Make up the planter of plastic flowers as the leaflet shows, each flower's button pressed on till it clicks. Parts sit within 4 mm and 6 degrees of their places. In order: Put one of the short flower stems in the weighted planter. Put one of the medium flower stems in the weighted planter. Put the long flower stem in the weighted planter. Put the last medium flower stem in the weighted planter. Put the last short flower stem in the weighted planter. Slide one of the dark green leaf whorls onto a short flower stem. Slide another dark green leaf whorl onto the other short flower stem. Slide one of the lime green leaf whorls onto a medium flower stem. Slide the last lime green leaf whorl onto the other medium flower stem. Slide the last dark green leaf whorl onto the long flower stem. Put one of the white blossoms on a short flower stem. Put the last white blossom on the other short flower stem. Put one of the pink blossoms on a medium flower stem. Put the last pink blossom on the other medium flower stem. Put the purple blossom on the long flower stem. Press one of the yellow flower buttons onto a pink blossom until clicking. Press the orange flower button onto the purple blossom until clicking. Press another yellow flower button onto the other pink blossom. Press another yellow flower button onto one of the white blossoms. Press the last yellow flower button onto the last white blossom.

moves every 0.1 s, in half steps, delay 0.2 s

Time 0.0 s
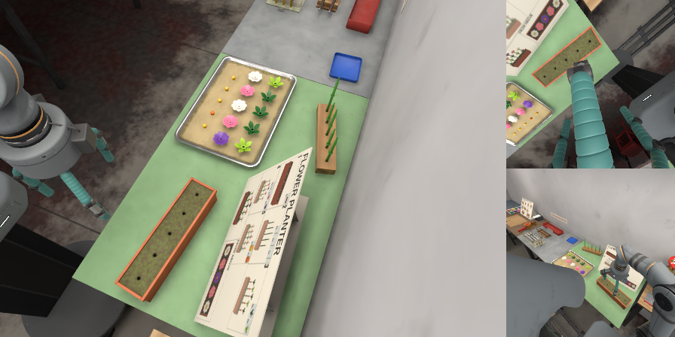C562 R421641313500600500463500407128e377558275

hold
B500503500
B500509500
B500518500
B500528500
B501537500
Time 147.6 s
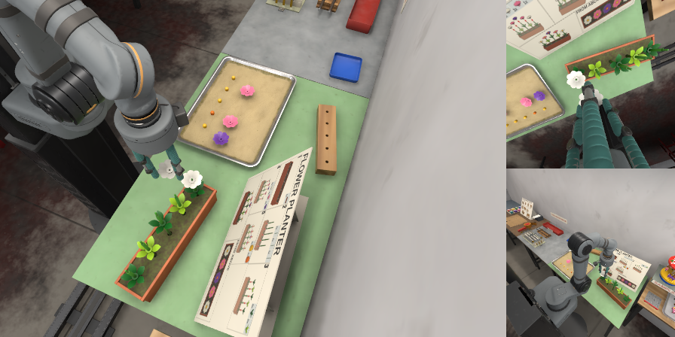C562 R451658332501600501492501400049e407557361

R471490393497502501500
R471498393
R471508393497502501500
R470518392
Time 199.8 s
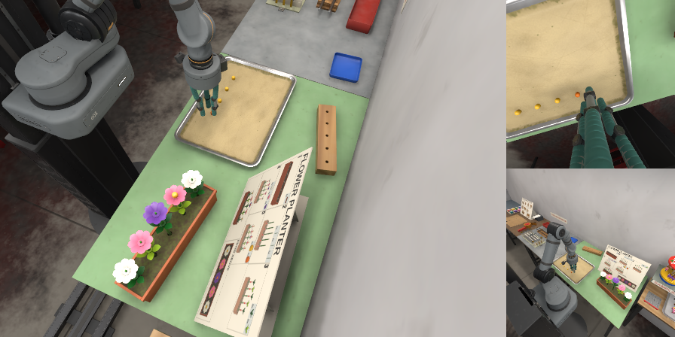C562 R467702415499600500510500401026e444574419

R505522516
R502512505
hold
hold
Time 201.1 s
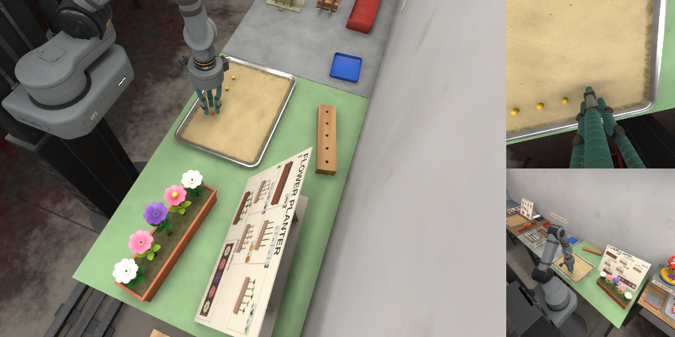C562 R468711421500600500514500401026e450581422

hold
hold
R500498500500498500483
hold
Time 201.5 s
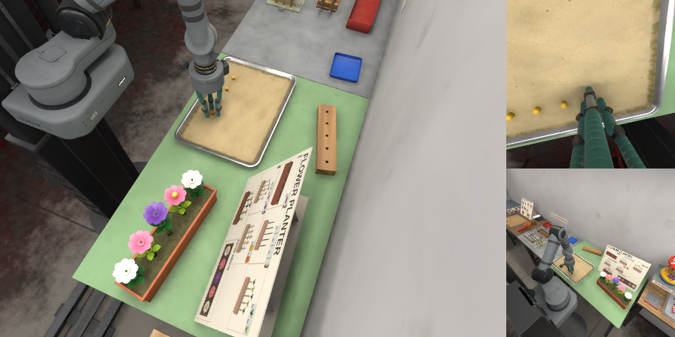C562 R468713421500600500514500401026e451582422

R500500500
hold
hold
hold
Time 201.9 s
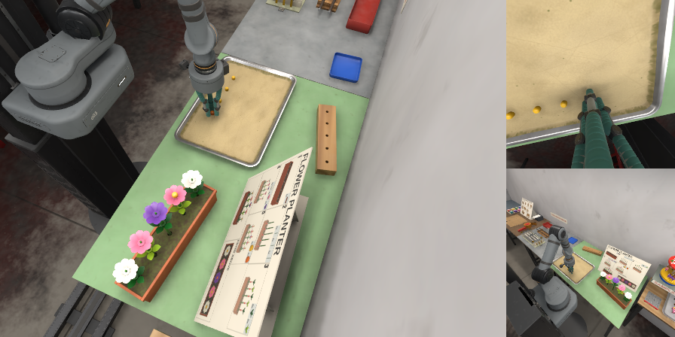C562 R468713421500600500515500401014e451582422

hold
R500500500500500500490
hold
hold
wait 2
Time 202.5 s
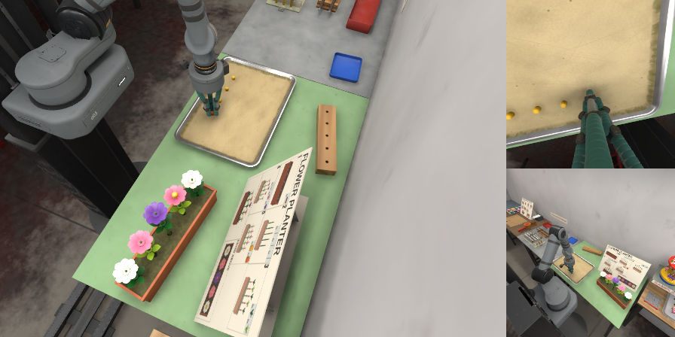C562 R468713421500600500515500401013e451582422

R499486497
R498470490
R493454465
R491444439
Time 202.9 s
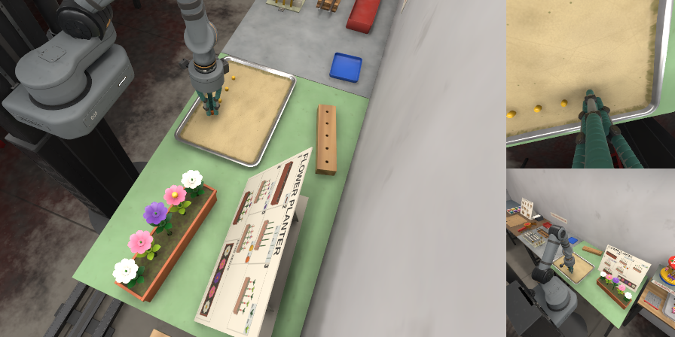C562 R468711420500600500515500401013e450581422

R487442419
R485446407
R485450402
R485452402
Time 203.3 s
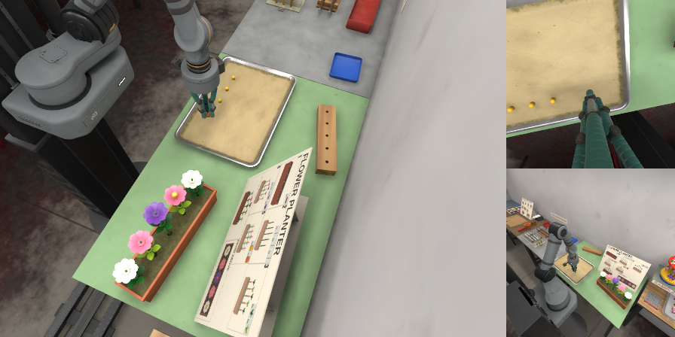C562 R466699406501600500515500401013e443572414

R485452402e465478458
R485450402
R485450402
R485452402
